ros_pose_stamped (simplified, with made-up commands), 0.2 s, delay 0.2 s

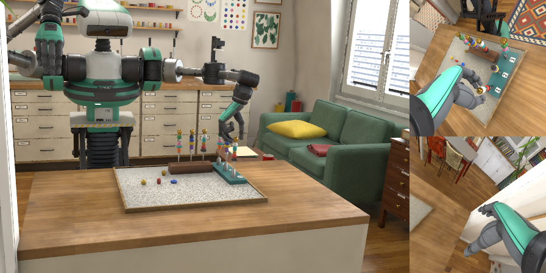R 575 -176 423, 0 0 -100, 100 0 0, 96, tips 15 -12 123, 21 106 124, 4 106 125, -13 107 122, -28 104 102. L 541 431 181, 16 30 -94, 46 82 34, 24, tips 15 -27 125, 24 -66 125, 7 -66 125, -10 -41 63, -22 -40 57. Base. Camera 1923 -144 563, -92 30 -25, 30 95 5
right_pose: {position: {x: 0.5753, y: -0.1761, z: 0.4234}, orientation: {x: 0.708, y: 0.706, z: -0.002, w: 0.000}}
right_gripper: {position: 0.0960}
right_thumb: {thumb_x: 0.0149, thumb_y: -0.0120, thumb_z: 0.1231}
right_index: {index_x: 0.0211, index_y: 0.1057, index_z: 0.1242}
right_middle: {middle_x: 0.0039, middle_y: 0.1063, middle_z: 0.1253}
right_ring: {ring_x: -0.0125, ring_y: 0.1067, ring_z: 0.1216}
right_little: {little_x: -0.0282, little_y: 0.1044, little_z: 0.1022}
left_pose: {position: {x: 0.5408, y: 0.4308, z: 0.1814}, orientation: {x: 0.250, y: 0.953, z: 0.169, w: 0.040}}
left_gripper: {position: 0.0239}
left_thumb: {thumb_x: 0.0154, thumb_y: -0.0270, thumb_z: 0.1247}
left_index: {index_x: 0.0240, index_y: -0.0658, index_z: 0.1252}
left_middle: {middle_x: 0.0065, middle_y: -0.0660, middle_z: 0.1255}
left_ring: {ring_x: -0.0099, ring_y: -0.0406, ring_z: 0.0630}
left_little: {little_x: -0.0215, little_y: -0.0396, little_z: 0.0566}
base: {forward: 0.0000, left: 0.0000, turn_left: 0.000}

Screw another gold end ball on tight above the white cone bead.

right_pose: {position: {x: 0.5749, y: -0.1760, z: 0.4241}, orientation: {x: 0.708, y: 0.707, z: -0.002, w: -0.001}}
left_pose: {position: {x: 0.5416, y: 0.4302, z: 0.1822}, orientation: {x: -0.190, y: 0.966, z: 0.172, w: -0.033}}
left_gripper: {position: 0.0238}
left_thumb: {thumb_x: 0.0152, thumb_y: -0.0274, thumb_z: 0.1248}
left_index: {index_x: 0.0240, index_y: -0.0663, index_z: 0.1252}
left_middle: {middle_x: 0.0065, middle_y: -0.0661, middle_z: 0.1255}
left_ring: {ring_x: -0.0099, ring_y: -0.0406, ring_z: 0.0649}
left_little: {little_x: -0.0214, little_y: -0.0397, little_z: 0.0583}
